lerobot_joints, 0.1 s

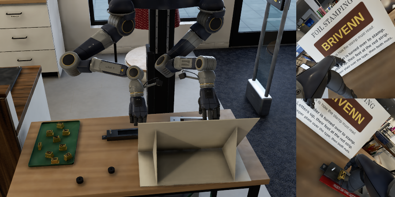R joints 58 60 -114 119 17 -72 74, 416 -141 49, 1 1 -100, 100 3 1, 19, tips 15 23 124, 15 71 125, 7 43 74, -10 40 65, -22 39 58. L joints -75 45 81 112 -33 -78 -24, 472 116 110, 0 -1 -100, -100 0 0, 96, tips 15 12 123, 21 -106 124, 4 -106 125, -13 -107 122, -28 -104 102. Torso joints 638. Base. Camera 1561 -200 927, -84 6 -54, 8 100 -1
{"right_j1.pos": 58.2, "right_j2.pos": 60.4, "right_j3.pos": -114.3, "right_j4.pos": 118.5, "right_j5.pos": 16.9, "right_j6.pos": -72.1, "right_j7.pos": 74.1, "right_grip.pos": 20, "right_thumb_x.pos": 14.6, "right_thumb_y.pos": 23.1, "right_thumb_z.pos": 124.1, "right_index_x.pos": 15.2, "right_index_y.pos": 71.0, "right_index_z.pos": 125.0, "right_middle_x.pos": 6.7, "right_middle_y.pos": 43.5, "right_middle_z.pos": 73.6, "right_ring_x.pos": -10.2, "right_ring_y.pos": 39.8, "right_ring_z.pos": 64.6, "right_little_x.pos": -21.6, "right_little_y.pos": 39.2, "right_little_z.pos": 58.4, "left_j1.pos": -74.7, "left_j2.pos": 45.0, "left_j3.pos": 80.8, "left_j4.pos": 112.4, "left_j5.pos": -33.0, "left_j6.pos": -78.3, "left_j7.pos": -24.0, "left_grip.pos": 100, "left_thumb_x.pos": 15.1, "left_thumb_y.pos": 12.0, "left_thumb_z.pos": 123.1, "left_index_x.pos": 21.1, "left_index_y.pos": -105.7, "left_index_z.pos": 124.2, "left_middle_x.pos": 4.0, "left_middle_y.pos": -106.2, "left_middle_z.pos": 125.3, "left_ring_x.pos": -12.5, "left_ring_y.pos": -106.9, "left_ring_z.pos": 121.5, "left_little_x.pos": -28.1, "left_little_y.pos": -104.4, "left_little_z.pos": 102.2, "t1.pos": 637.6, "forward.pos": 0.0, "left.pos": 0.0, "turn_left.pos": 0.0}

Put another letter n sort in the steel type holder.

{"right_j1.pos": 58.7, "right_j2.pos": 63.8, "right_j3.pos": -109.2, "right_j4.pos": 122.4, "right_j5.pos": 22.4, "right_j6.pos": -76.5, "right_j7.pos": 74.0, "right_grip.pos": 20, "right_thumb_x.pos": 14.8, "right_thumb_y.pos": 23.7, "right_thumb_z.pos": 124.2, "right_index_x.pos": 15.2, "right_index_y.pos": 70.9, "right_index_z.pos": 125.0, "right_middle_x.pos": 6.7, "right_middle_y.pos": 43.6, "right_middle_z.pos": 73.8, "right_ring_x.pos": -10.2, "right_ring_y.pos": 40.0, "right_ring_z.pos": 65.9, "right_little_x.pos": -21.7, "right_little_y.pos": 39.4, "right_little_z.pos": 59.8, "left_j1.pos": -74.5, "left_j2.pos": 45.2, "left_j3.pos": 80.5, "left_j4.pos": 112.5, "left_j5.pos": -33.3, "left_j6.pos": -78.6, "left_j7.pos": -24.1, "left_grip.pos": 100, "left_thumb_x.pos": 15.1, "left_thumb_y.pos": 12.0, "left_thumb_z.pos": 123.1, "left_index_x.pos": 21.1, "left_index_y.pos": -105.7, "left_index_z.pos": 124.2, "left_middle_x.pos": 4.0, "left_middle_y.pos": -106.2, "left_middle_z.pos": 125.3, "left_ring_x.pos": -12.5, "left_ring_y.pos": -106.9, "left_ring_z.pos": 121.5, "left_little_x.pos": -28.1, "left_little_y.pos": -104.4, "left_little_z.pos": 102.2, "t1.pos": 635.5, "forward.pos": 0.0, "left.pos": 0.0, "turn_left.pos": 0.0}
